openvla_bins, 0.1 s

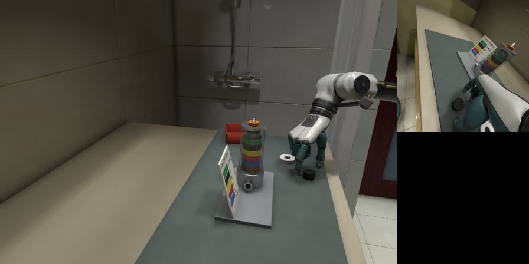R 293 93 766, 7 96 26, -87 19 -46, 40, tips 14 9 124, 15 84 126, 6 44 67, -10 41 58, -22 41 53. Base. Camera 410, -1 -93 -37

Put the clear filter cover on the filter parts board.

121 119 128 120 132 126 133 128 128 128 128 128 128 128 128 129 128 128 128 128 128 128 128 128 128
